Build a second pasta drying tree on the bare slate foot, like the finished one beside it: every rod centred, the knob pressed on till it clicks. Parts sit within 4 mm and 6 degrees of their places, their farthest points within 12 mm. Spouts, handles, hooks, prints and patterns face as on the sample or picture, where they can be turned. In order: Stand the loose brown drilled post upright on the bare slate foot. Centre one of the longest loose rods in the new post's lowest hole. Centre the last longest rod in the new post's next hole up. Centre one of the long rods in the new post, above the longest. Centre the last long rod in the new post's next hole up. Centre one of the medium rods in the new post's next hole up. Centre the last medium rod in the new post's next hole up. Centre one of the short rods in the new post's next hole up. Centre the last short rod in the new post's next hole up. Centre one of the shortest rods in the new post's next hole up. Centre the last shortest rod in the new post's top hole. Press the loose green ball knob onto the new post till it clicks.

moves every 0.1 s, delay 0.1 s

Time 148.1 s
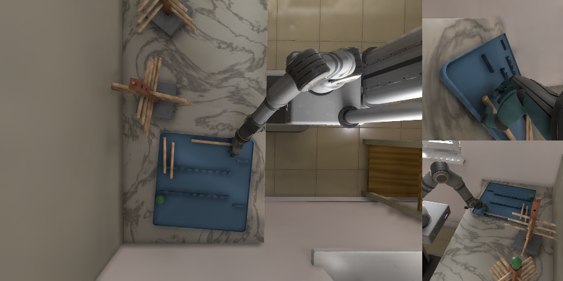C593 R530776233467594506481500402010t514524590i514556592m506536562e568662288

R499502492
R499501492
R499500493
R500499498
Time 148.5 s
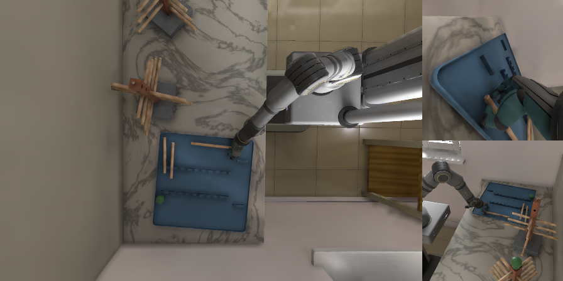C593 R530777230467594506481500402010t514524590i515556592m506536562e568663286

R500499503
hold
hold
hold
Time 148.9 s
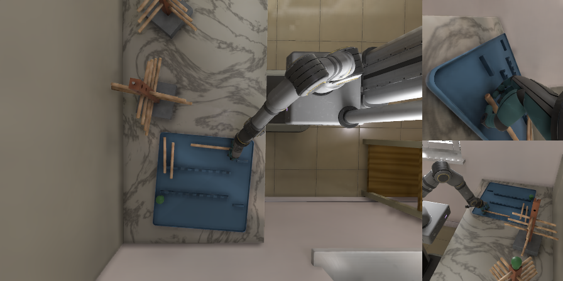C593 R530777229467594506481500402010t514524590i515556592m506536562e568663286

R500500501
hold
hold
hold
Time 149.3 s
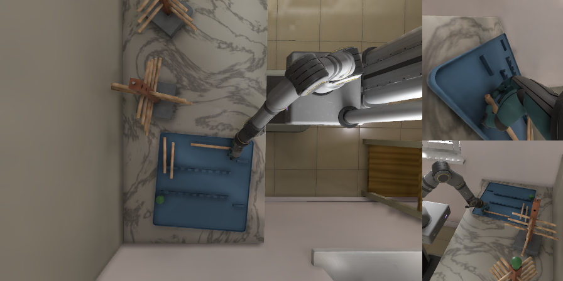C593 R530777230467594506481500402010t514524590i515556592m506536562e568663286

hold
hold
hold
hold
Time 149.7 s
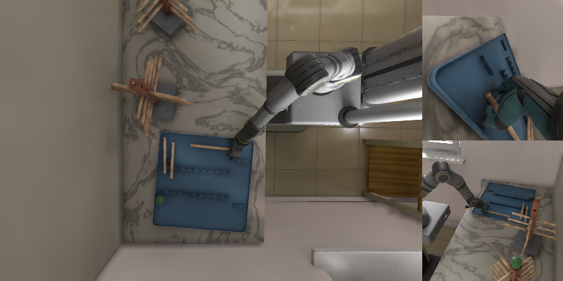C593 R530777230467594506481500402010t514524590i514556592m506536562e568663286

hold
Rt500503500i500496500
Rt500504500i500495500
Rt500504500i501495500
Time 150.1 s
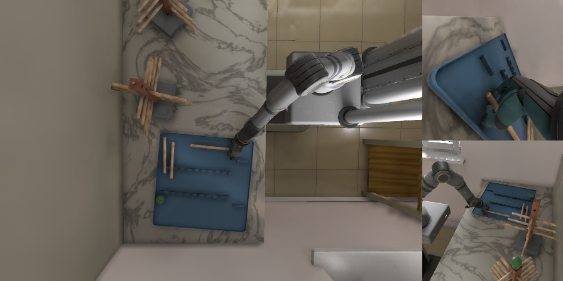C593 R530777230467594506481500402008t515525590i515554592m506536562e568663286

Ri501495500
Rt500502500i501495500
Rt500499500i500498500
Rt501505497i501493496m500500499
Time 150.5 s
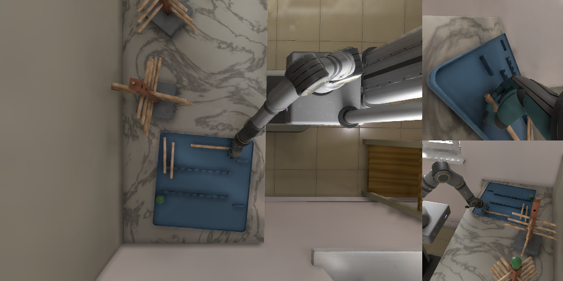C593 R530777229467594506481500402003t515527591i516549592m506536562e568663286

Rt502513492i503488491m500500497
R500496501t502517490i503485489
R500486500t501511494i502489493m500500497
R500472498t500506497i501493496m500500497
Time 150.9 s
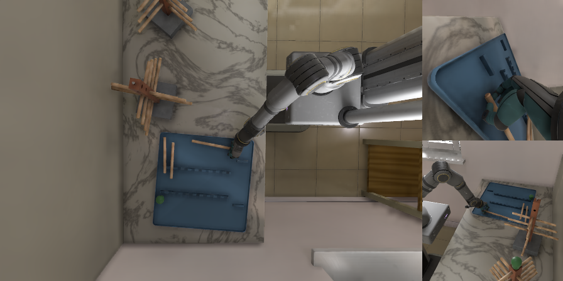C593 R530776230467594506481500402001t515528589i516548591m506536559e568663286

R499458493499500500500t500505498i500494497
R499449486498500500500m500500497
R497444476498500500500
R495443468497500500500t501508497i502491496m500500497
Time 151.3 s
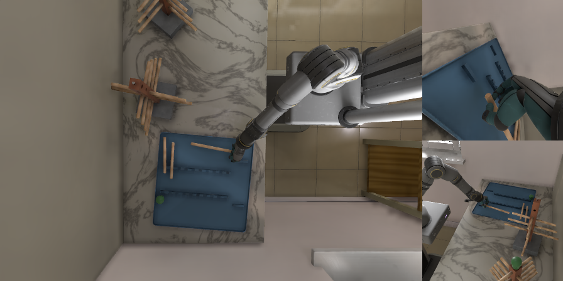C593 R529762226467594505481499402001t515528589i515548591m506536556e574656289

R493442465497500500500
R491440468496500500500
R489437477496500501500m500501499
R486437491496500501500
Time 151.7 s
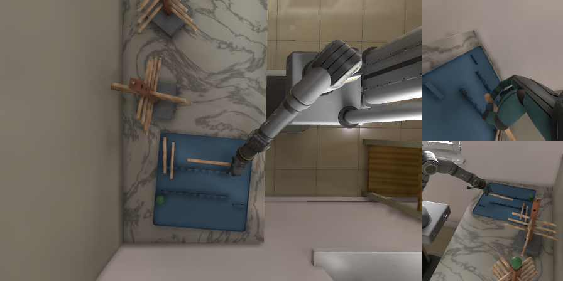C593 R527742214467594502481495402001t515528590i517547592m506536554e580651290

R484440512497500501500
R482447532497500500500
R482457548497500500500t501509496i500490494
R482466558496500500500t501511495i501489493
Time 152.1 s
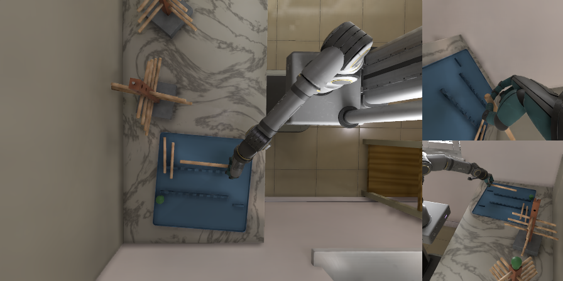C593 R521722219466594498481491402002t515528590i517547592m506537553e584647299

R483475564496500501500t502513494i502487491
R483480567t502515492i503485490
R482485568497500500500t502517490i504484488
R481488568497500500500t502518489i504483487
